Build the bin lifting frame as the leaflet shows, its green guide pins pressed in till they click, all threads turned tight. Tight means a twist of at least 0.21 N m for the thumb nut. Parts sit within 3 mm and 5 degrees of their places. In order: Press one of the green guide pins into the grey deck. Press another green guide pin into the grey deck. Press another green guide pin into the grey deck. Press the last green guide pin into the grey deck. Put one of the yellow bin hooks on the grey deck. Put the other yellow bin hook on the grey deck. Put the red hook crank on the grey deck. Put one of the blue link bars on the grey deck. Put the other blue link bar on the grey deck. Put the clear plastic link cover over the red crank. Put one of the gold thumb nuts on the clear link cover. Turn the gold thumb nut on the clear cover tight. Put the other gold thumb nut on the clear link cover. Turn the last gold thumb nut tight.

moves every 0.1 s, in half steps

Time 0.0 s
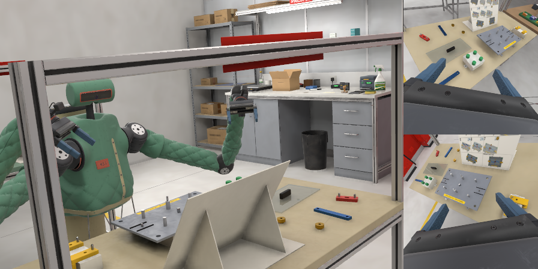C511 R400573611576565493480513403110e284638607 L541585757498551414400502504110e517660869

R498498502 L498498502
R498494502 L498496502
R498488504e504490498 L498488502e501494494
R498478504e504482500 L498478504e500484496
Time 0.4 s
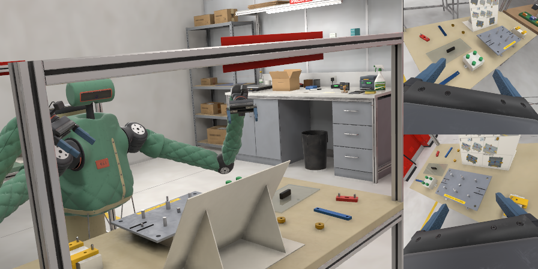C511 R400572611576565493480513403110e284637607 L541584757498551414400502504110e517660869

R498468504e504472500 L498470504e500474496
R498460502e504464500 L498462504e500466496
R498454502e504456498 L500454502e501460494
R498446502e504448498 L500446502e505452493
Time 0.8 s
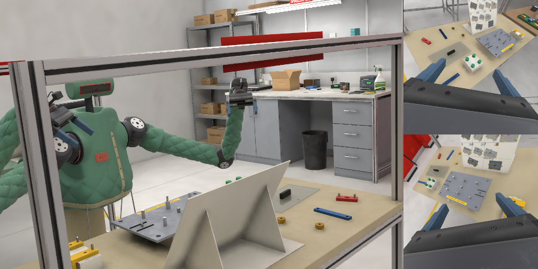C511 R400563611576565493480513403110e284629607 L541575757498551414400502504110e517652869

R498448504e502450498 L498450502e503456494
R500452504e504454498 L498452504e501458494
R500452502e504454498 L500450502e501456494
R498452502e504456498 L500452502e501458494
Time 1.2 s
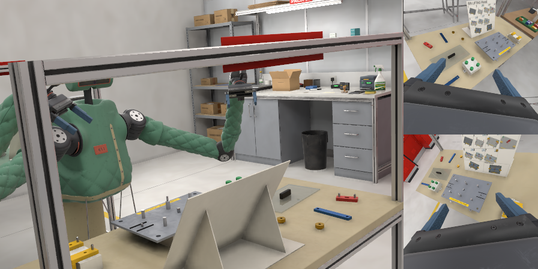C511 R400553611576565493480513403110e284618607 L541564757498551414400502504110e518642869

R498454504e504458498 L498456502e501462494
R498458504e504460498 L498458504e500464496
R498458502e504462500 L498460504e500464496
R498456502e504460500 L498456504e500462496
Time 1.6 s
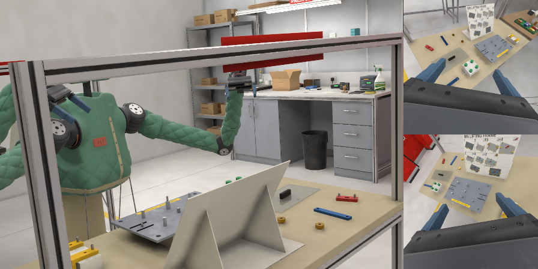C511 R400544611576565493480513403110e284610607 L541556757498551414400502504110e518633869

R498456502e504458500 L500456502e500460496
R498454504e504456500 L500454502e500458496
R498452504e504456498 L498454504e499458494
R498452504e504454498 L498452504e501458494
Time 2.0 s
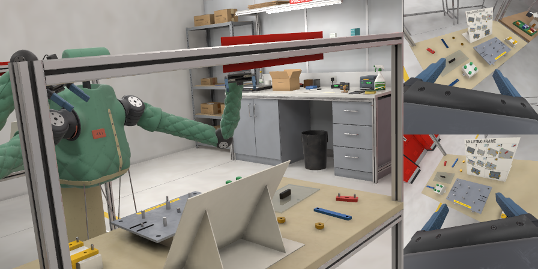C511 R400534611576565493480513403110e284600607 L541546757498551414400502504110e518623869

R498454502e504456498 L498454502e501460494
R498454502e504458498 L498456502e501460494
R498454504e506458497 L500456504e501460494
R498458504e504460498 L500458504e501462494
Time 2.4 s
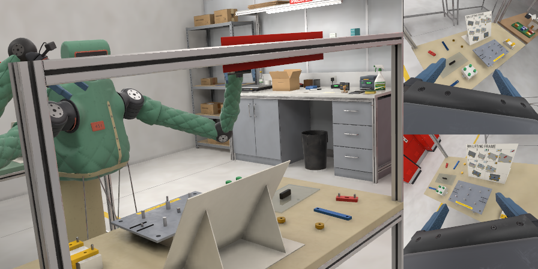C511 R400525611576565493480513403110e284591607 L541537757498551414400502504110e518614869

R498460504e504462500 L498460504e499464494
R498456502e504460500 L498456502e499462494
R498452502e506456497 L498452502e501458494
R498454504e504456498 L498454504e501458494
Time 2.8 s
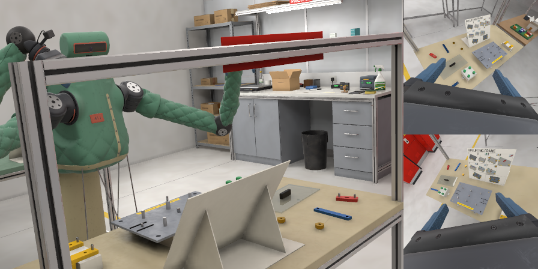C511 R400517610576565493480513403110e284582607 L541529757498551414400502504110e518605869

R498456504e504458498 L498456504e501462494
R498458504e504462500 L498460504e499464494
R498466502e506470501 L500468502e496468496
R498474502e506478501 L500476502e496476498
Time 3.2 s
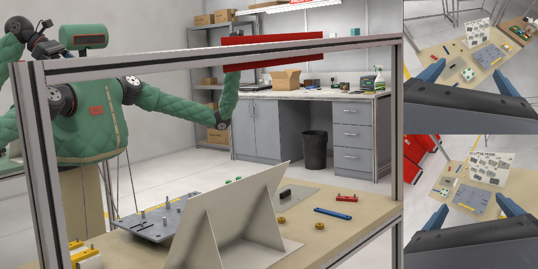C511 R400509611576565493480513403110e284574607 L541521757498551414400502504110e517597869

R498484504 L498484504
hold
hold
hold
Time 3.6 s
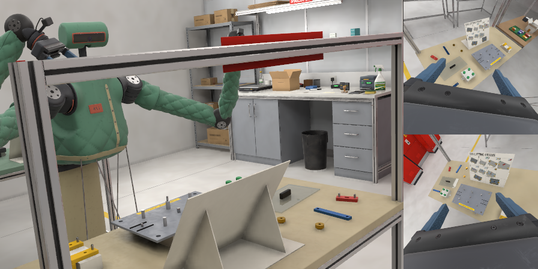C511 R400508611576565493480513403110e284573607 L541519757498551414400502504110e517595870

hold
hold
B501498500
B507489500
B516476500
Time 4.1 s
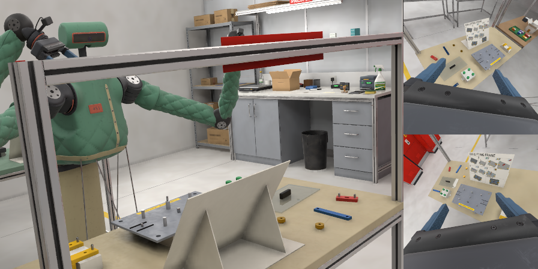C511 R400507610576565493480513403110e284573605 L541519757498551414400502504110e517595867

B523465500
B526459500
B526460500
B522466500
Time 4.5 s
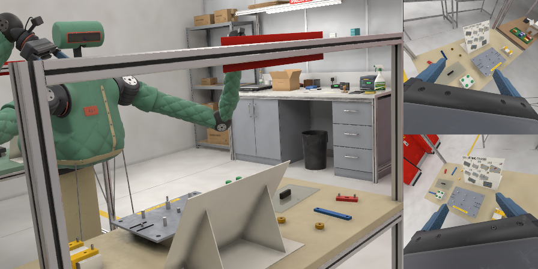C511 R399509587575565494480514403110e283573586 L540520734497552415400501504110e516595848

B513479500
hold
hold
hold
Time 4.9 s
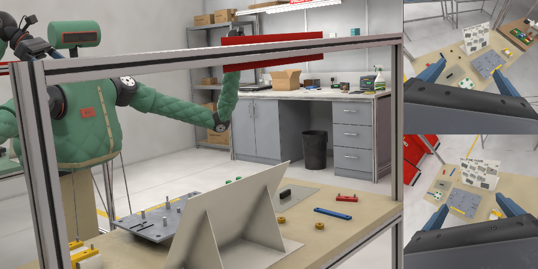C511 R398508583576565494480513403110e282571579 L539519730498551414400502504110e515596844

hold
hold
R499506484
hold
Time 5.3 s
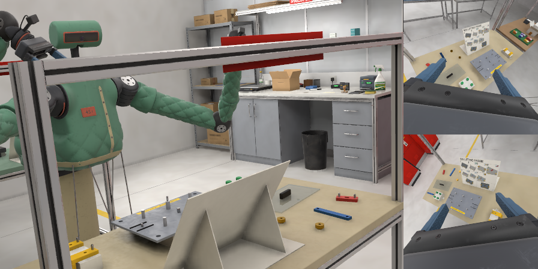C511 R399508582575565494480513403110e283573580 L540520729497552414400501504110e516595842

L495494507
hold
hold
R500498502 L495516494502496500460
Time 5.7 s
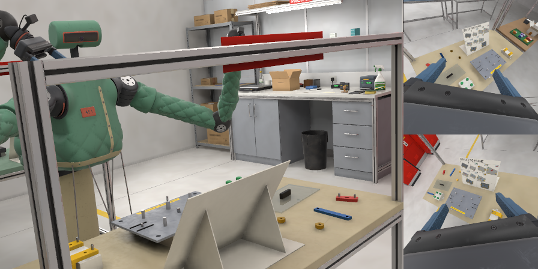C511 R398507584576565493480513403110e282572580 L539519730498551414400502504110e515595842

L488538481504492500460
L486562477508488501460
L484582479510484501466e477534514
L484594481510480501500e472540519
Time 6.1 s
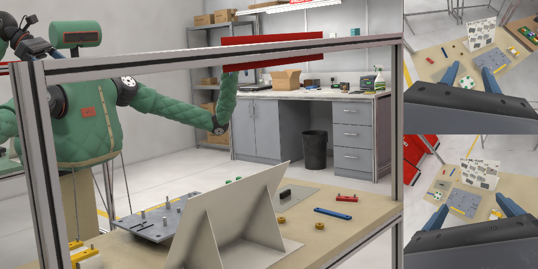C511 R399508583576565494480513403110e282573580 L537532725505556417400501495048e512600845

L486600483510480501500e471538517
L489602485512480503500e471536517
L489604485512480503500e473536513
L489606485512480503500e471538511
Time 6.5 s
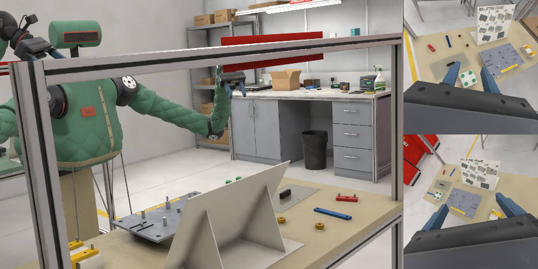C511 R398508583576565493480513403110e282572580 L534554721516563424402501480048e505608850

L489606487512480503500e472538507
L491600491510480503500e472536505
L491604491511480505500e472538503
L491604493511480505500e472538497
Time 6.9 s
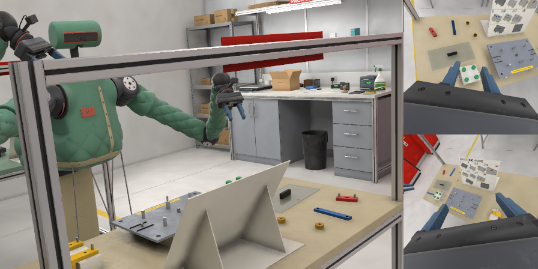C511 R398508583576565493480513403110e282573580 L532578718525570433406500466048e499616853

L491606493513480505500
L491606493513480505500
L493602495511480505500
L494606497509480507500
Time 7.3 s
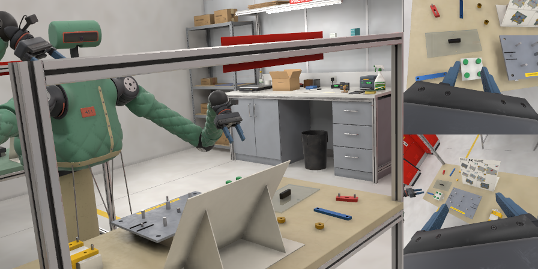C511 R398508583576565493480513403110e282572580 L531601716531576443412500452048e492623853

L494604497509480507500e466544485
L494594499509482505500e470542483
L494586501509484505500e472536482
L498562502506488503500
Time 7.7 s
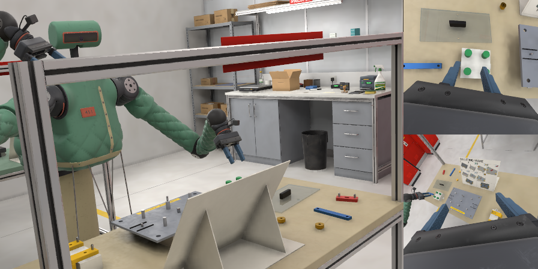C511 R398508583576565493480513403110e283572580 L530620715534580452419500442048e485632852

L498540502504492504500
L498520502
hold
hold
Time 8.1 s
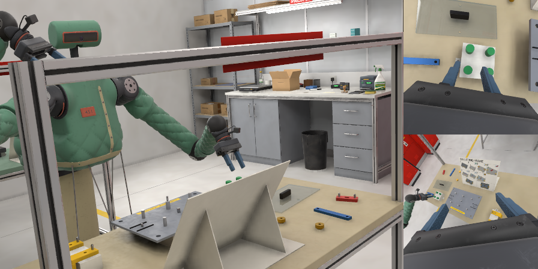C511 R398508583576565493480513403110e283572580 L529628714535583455421500438048e483633851

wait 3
L500496504
hold
L498496504
hold
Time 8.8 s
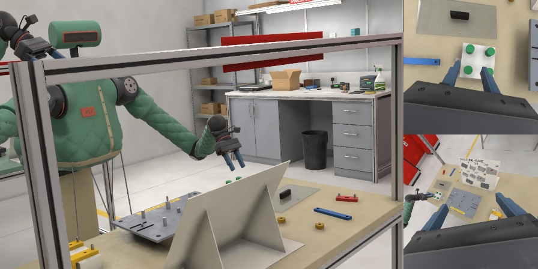C511 R398508583576565493480513403110e283572580 L529628715535583455421500438048e483633851

hold
L502512502
L504530502
L504544502
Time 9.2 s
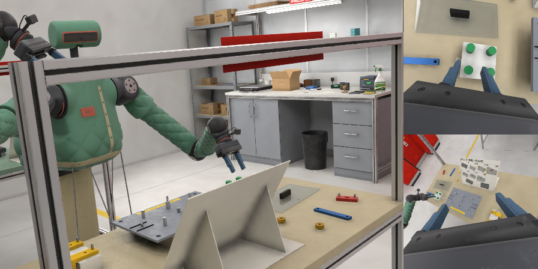C511 R398508583576565493480513403110e283572580 L530631714535583456421500438048e482634852

L502548502
L500540502
L500528502
L500510502498498498500
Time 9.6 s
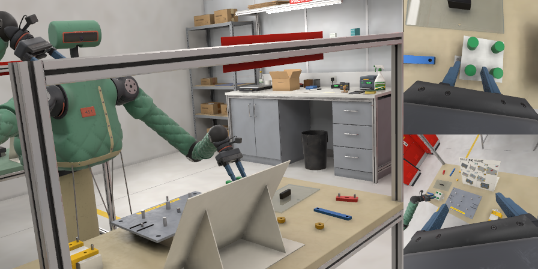C511 R398508583576565493480513403110e283572580 L530640714535583455421500438048e479636854

hold
L498498504500500500500
hold
L500498504500500500460
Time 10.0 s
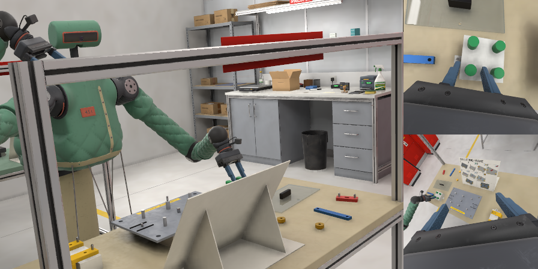C511 R398508583576565493480513403110e283572580 L530640714535582455422500438048e479636854

L500498502500500500460
L498498502500500500460
L498498502500500500475
L500494504
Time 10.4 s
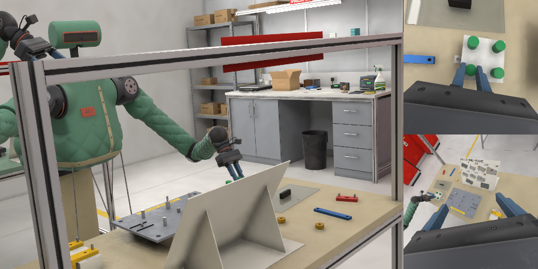C511 R398508583576565493480513403110e283572580 L530640714535582455422500438024e479636854

L500480504
L500462502
L500444502
L496430498
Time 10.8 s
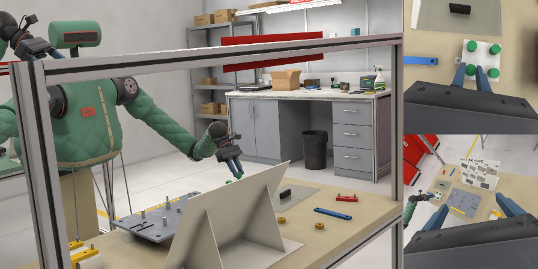C511 R398508583576565493480513403110e283572580 L530633714535582456422500438024e482634852

L472430482500504500500
L446438461500506500500
L427454445500508500500
L416470436500510500500e508528415
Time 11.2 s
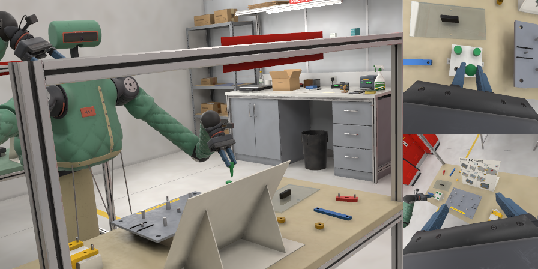C511 R398508583576565493480513403110e282572580 L520621707534582454419500441024e487635842

L409480430498510500500
L409488430498508500500
L409496432500508500500
L412502434500510500500e509510423
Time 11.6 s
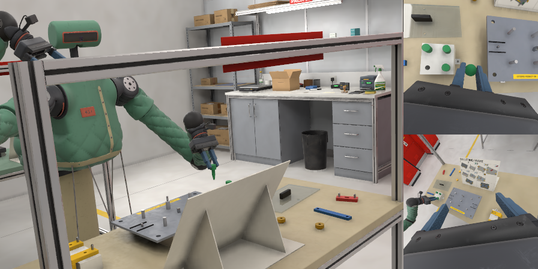C511 R398508583576565493480513403110e283572580 L501619691531582452416500446024e486641824

L416510437498510500500e518496438
L425514445498508500500e507504441
L444516459500506502500e494512452
L466514475500504502500e489512469
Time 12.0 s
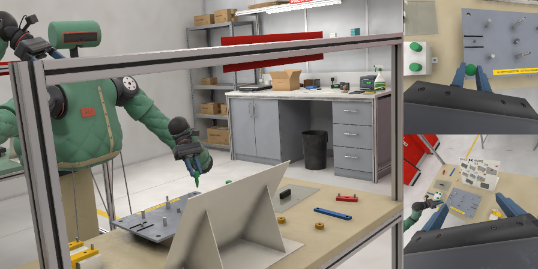C511 R398508583576565493480513403110e283572580 L485622679528582450413500451024e488642812

L485508491
hold
hold
hold
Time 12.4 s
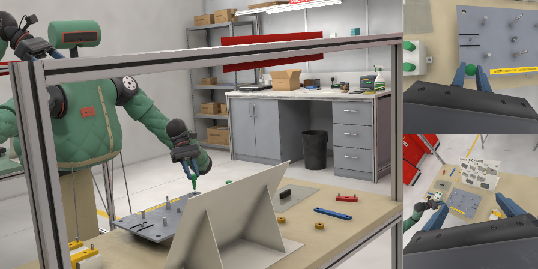C511 R398508583576565493480513403110e283572580 L483623677528582450412500452024e487643811

L498512502
L498526502
L498534502
L500534504
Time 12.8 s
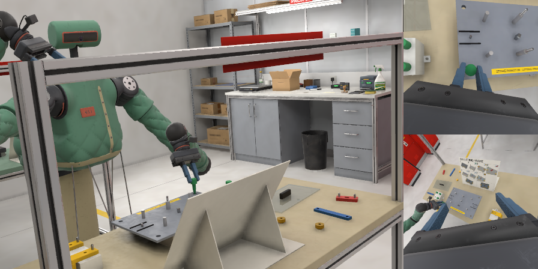C511 R398508583576565493480513403110e283572580 L483628677527582450412500452024e485644814

L500534504
L500534504
L500534502
L500536502
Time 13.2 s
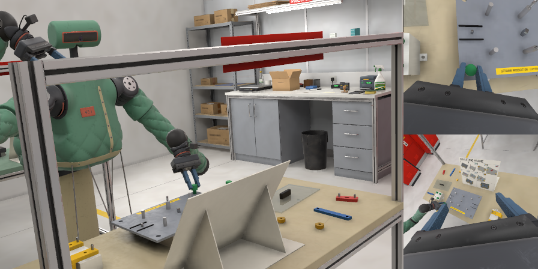C511 R398508583576565493480513403110e283572580 L483634677528582449412500452024e483645817

L500538502
L500530502
L500520502
hold
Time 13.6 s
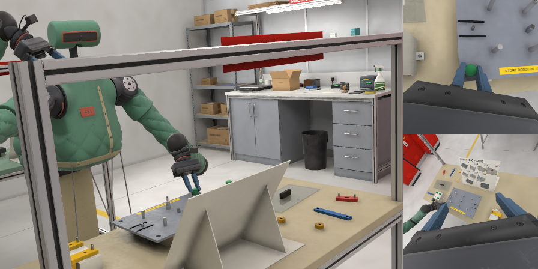C511 R398508583576565493480513403110e283572580 L483638677528581449412500452024e481646819

hold
L500506502
L498498502
L498494502
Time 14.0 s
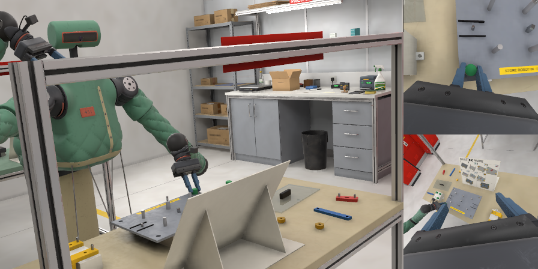C511 R399508583576565494480513403110e283572580 L483638677528582450412500452024e482646819

hold
hold
hold
L498494502500502500524
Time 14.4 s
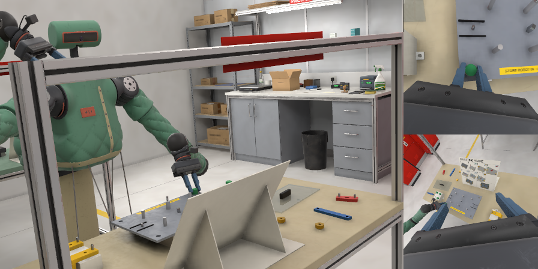C511 R398508583576565493480513403110e283572580 L483638677528582450412500452024e482646818

hold
L498496504500500500500
hold
L500496502
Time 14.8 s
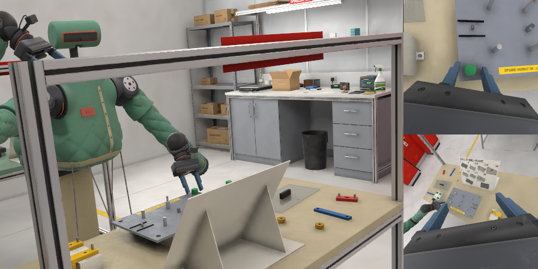C511 R398508583576565493480513403110e283572580 L483637677527582450412500452048e482646818

L500476502
L505458506
L528452516500498500500
L557456527500494500500
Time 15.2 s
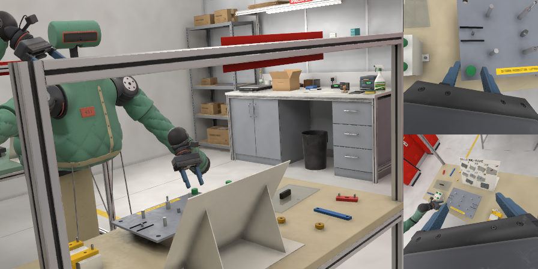C511 R398508583576565493480513403110e283572580 L485631678528582450412500452048e485643817

L576470537498492500500
L586482542498492500500
L590490544500494500500e516478543
L590496542500494498500
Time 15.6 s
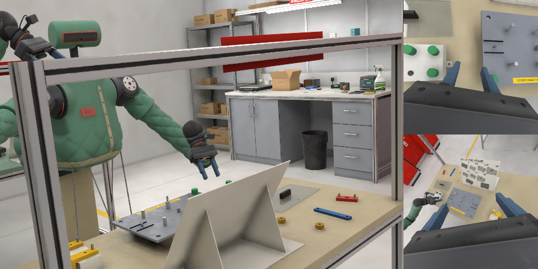C511 R399508583576565493480513403110e283572580 L501627685530582451415500447048e490638826

L590500542500492498500
L590502544500492500500
L590504544500492500500
L588506542498492500500
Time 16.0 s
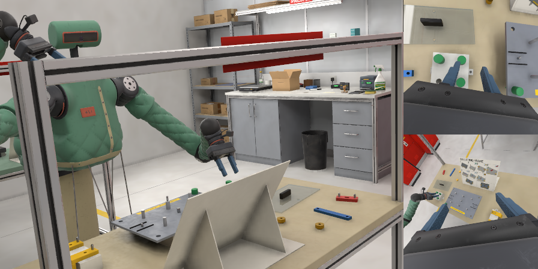C511 R398508583576565493480513403110e282572580 L523627695533582453418500442048e492632836

L582506541498494498500
L572508536500494498500
L551506525
L534502517500496500500
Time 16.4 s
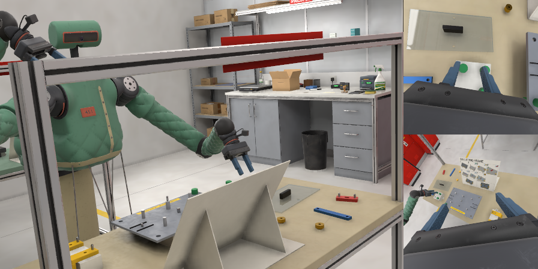C511 R398508583576565493480513403110e282572580 L538629702535582454421500439048e493628842

L515500511
hold
L498498502
hold
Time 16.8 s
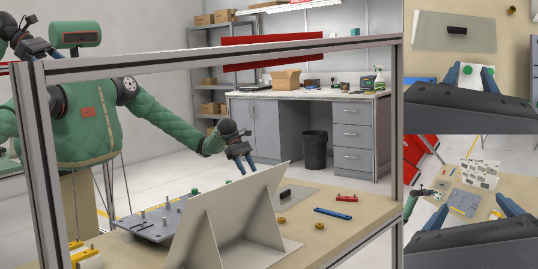C511 R398508583576565493480513403110e282572580 L540630703535582455421500438048e493628843

L500500502
L502510504
L504524504
L504536504
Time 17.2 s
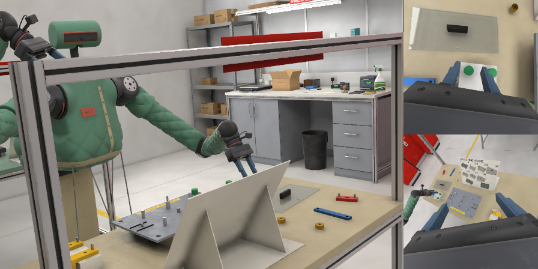C511 R398508583576565493480513403110e283572580 L541634703535582455421500438048e492628844

L502540504
L500532504
L498520502
L498510502
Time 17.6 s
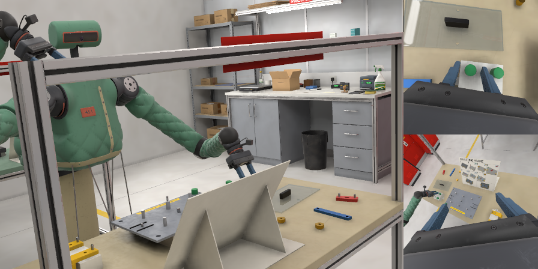C511 R398508583576565493480513403110e282572580 L541640703535582455421500438048e490630845

hold
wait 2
L500498504500500500460
L500498504500500500460
L500498502500500500460
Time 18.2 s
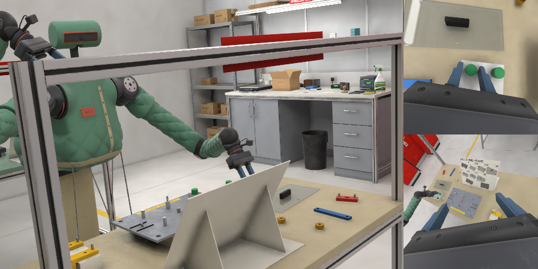C511 R398508583576565493480513403110e282572580 L541640703536582455421500438026e490630845

L498496502500500500465
hold
hold
L500488502
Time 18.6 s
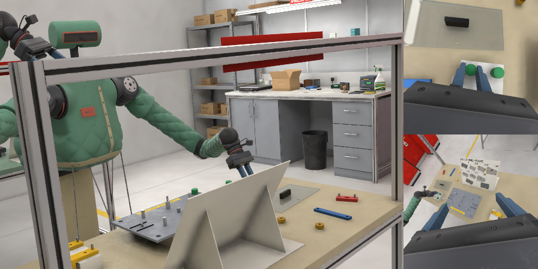C511 R398508583576565493480513403110e282572580 L541640703536582455421500438024e490630845

L500472502
L500452502
L498436504
L495430488498502500500
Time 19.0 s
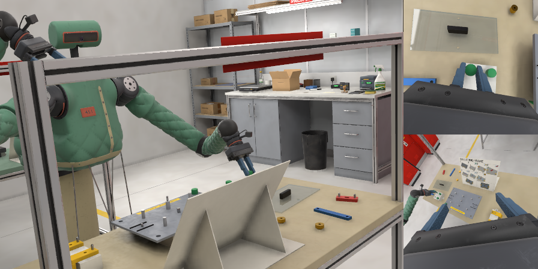C511 R398508583576565493480513403110e282572580 L541631703536582455421500438024e493628844

L484438457
L475452428500504500500e523512405
L470468412
L467482405500504500500
